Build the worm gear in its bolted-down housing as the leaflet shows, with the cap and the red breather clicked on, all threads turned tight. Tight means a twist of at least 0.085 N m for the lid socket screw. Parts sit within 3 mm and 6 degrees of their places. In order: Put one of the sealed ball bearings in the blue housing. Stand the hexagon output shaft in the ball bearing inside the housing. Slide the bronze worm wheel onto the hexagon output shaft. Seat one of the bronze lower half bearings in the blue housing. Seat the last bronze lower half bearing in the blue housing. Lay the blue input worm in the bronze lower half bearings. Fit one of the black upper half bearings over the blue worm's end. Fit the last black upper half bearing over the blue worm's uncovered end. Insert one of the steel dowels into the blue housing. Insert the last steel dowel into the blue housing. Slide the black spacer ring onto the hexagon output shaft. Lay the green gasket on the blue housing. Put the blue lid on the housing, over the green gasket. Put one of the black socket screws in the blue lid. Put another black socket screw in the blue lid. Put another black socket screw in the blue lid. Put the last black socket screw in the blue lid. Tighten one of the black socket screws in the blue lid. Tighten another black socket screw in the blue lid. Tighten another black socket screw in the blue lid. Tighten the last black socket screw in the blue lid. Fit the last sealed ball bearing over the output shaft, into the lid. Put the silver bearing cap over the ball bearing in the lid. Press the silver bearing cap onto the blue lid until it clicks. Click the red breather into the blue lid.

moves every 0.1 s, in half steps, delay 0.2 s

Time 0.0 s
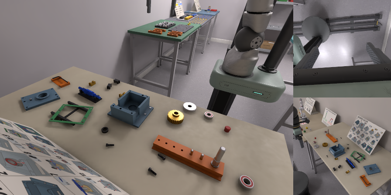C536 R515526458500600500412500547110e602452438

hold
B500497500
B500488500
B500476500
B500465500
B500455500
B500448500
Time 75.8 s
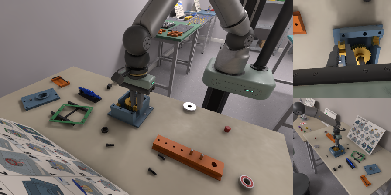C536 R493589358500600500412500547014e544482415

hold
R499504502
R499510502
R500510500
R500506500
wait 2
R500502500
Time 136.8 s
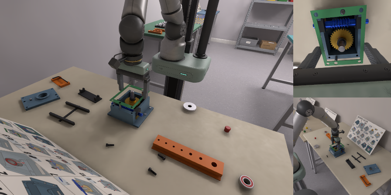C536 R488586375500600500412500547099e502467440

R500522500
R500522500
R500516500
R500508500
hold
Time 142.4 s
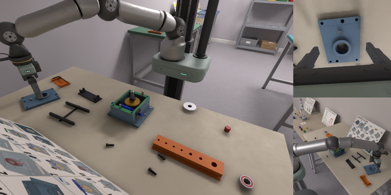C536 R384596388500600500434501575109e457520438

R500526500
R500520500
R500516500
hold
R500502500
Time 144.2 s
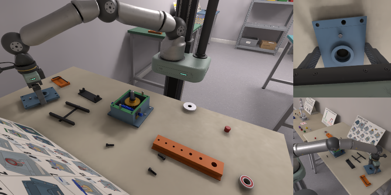C536 R385603388500600500433500574099e457520438

R605462482500490500500
R615470483500488500500
R618470481501488498500
R618470481501490498500
R618470480501490498500
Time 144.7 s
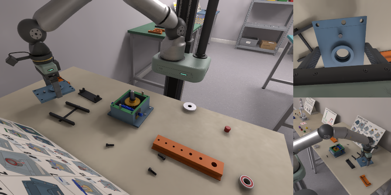C536 R409591383499600499427500568099e468495442

R618470481501488498500
R616472481500488500500
R616470481500488500500e553454505
R616470479503488499500
R614470480501488498500
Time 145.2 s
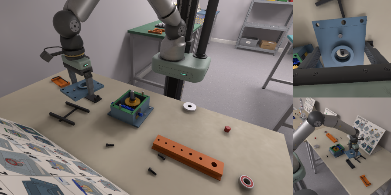C536 R442584378500600499420500560099e484477442

R616470479500490500500
R616472481500490500500
R609478481500488500500
R578506487500492500500
R547534492501496498500
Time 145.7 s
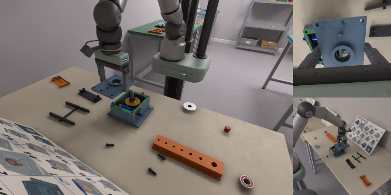C536 R477576372499600500413500550099e503465443

R520542496
R506532500
R500518500
R498512499
hold
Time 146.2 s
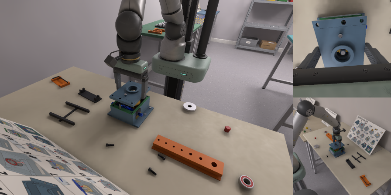C536 R486583371500600500412500547099e503467439

hold
hold
R500504500
R500512500497500501500
R502518501
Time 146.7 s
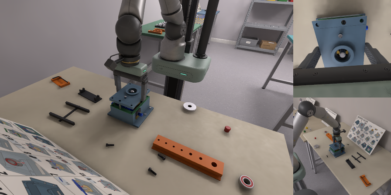C536 R486585371500600500412500547099e502468438

R502518501
R498516499
R497512501
R500506500
hold
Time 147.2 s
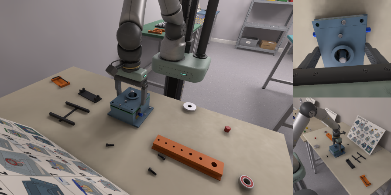C536 R486590371499600499412500547099e501469436

hold
R500498500
R500500500500500500510
R500500500500500500506
hold
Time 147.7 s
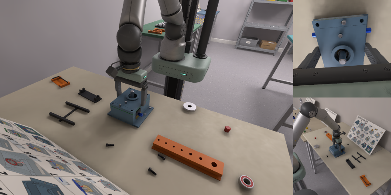C536 R486591371500600499412500547099e501470436

hold
hold
hold
R500488500e497496510
R500472500
R501448496
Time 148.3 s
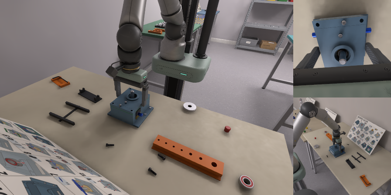C536 R486590371500600499412500547105e500470436

R509434486
R524452457
R540480423501500498486
R548508404
R551524401500502500477
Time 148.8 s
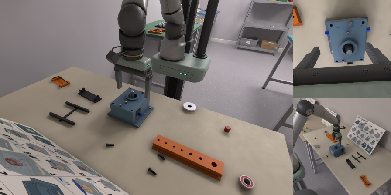C536 R491578361500600499412500547100e504468435

R554530400
R554532400500500500485
R552530399500500500500
R550532403500502500485e518572424
R543536419e518568437
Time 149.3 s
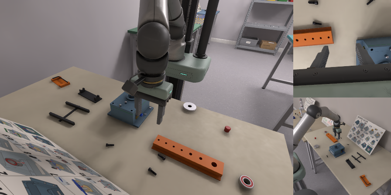C536 R506585333500600500412500548062e507484413

R531540438499500502492e518558451
R517536466
R506530489498500499500
R500520500
R498512499
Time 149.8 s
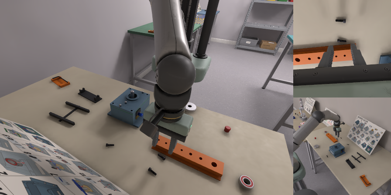C536 R513594319500600501413499549039e511497401

R500506500
hold
hold
hold
R500508500
R500520500
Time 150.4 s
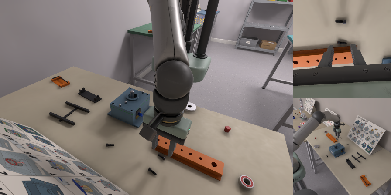C536 R513597319500600500413500549039e511499401

R500532500
R502534501
R502528501
R500520500
R498510499
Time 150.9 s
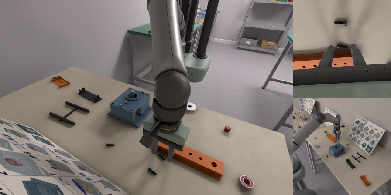C536 R514604319500600500413500549039e511502399

hold
hold
R500500500500500500461
hold
hold
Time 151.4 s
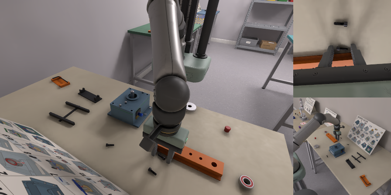C536 R513605319500600500413500549036e510503398

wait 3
R500488500
R499472504
R493454517500498500500
R483444534500494500500
R469460563500488500500
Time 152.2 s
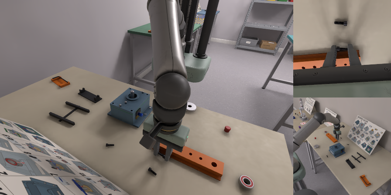C536 R513603320500600500413500549025e511501399

R457486587500482500500
R459508588502484501500
R470520568502488501500
R482526536
R491526514
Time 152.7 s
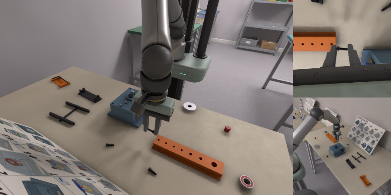C536 R505595337500600499408500538025e505486413

R499522502
R500514500500498500500
hold
hold
hold
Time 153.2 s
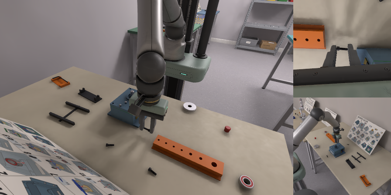C536 R502601342500600500406500535025e503486413

R500510500e492508499
R500520500
R500520500
R501514498
hold
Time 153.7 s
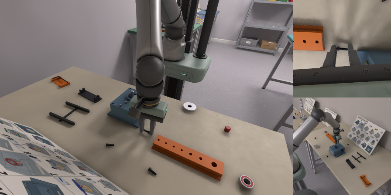C536 R502604342500600500406500535025e502488413

R500502500
hold
hold
R500500500500500500513
hold
hold
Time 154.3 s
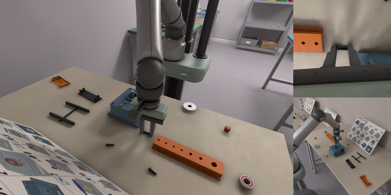C536 R502605342500600500406500535037e501489412

hold
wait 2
R500488500
R500476500500504500500
R500468500504518506500
R500468500506534513500
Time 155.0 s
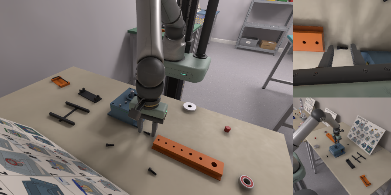C536 R502604342500600500406500535038e502488412

R503476499507548517500
R500486500508556521497
R501492498507558525500
R502492501506560527500
R500490500503560528500
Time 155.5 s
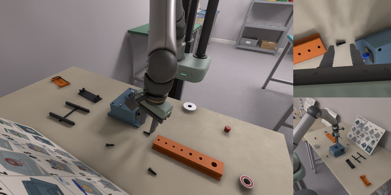C536 R502597342486599509429484569035e512485410

R500490500500558532496
R500490500498556533500
R501490498495556534500e545518479
R500490500493556535500
R500490500490554537496
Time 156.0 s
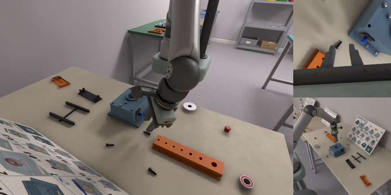C536 R502594342466591524491472595031e530489402

R503490499488552538500
R503490499487550540500
R501492498485546539500
R500496500484542537497
R500508500490526524500
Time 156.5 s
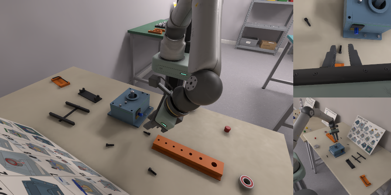C536 R503592342450580534541487590027e541495398

R500518500497510510500
R500518500
R500512500
R500506500500500500500
R500502500
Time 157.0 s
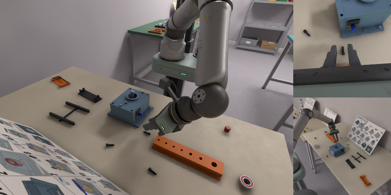C536 R503594342445574538557500582024e547501394

hold
hold
R500510500
R500520500
R500530500500498500500
R499534502
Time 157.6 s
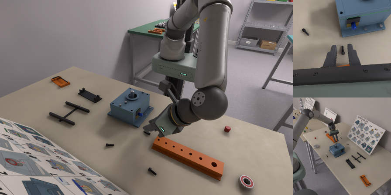C536 R503597342445574538557500582024e547503394

R499530502
R500520500
hold
hold
R500500500500500500476
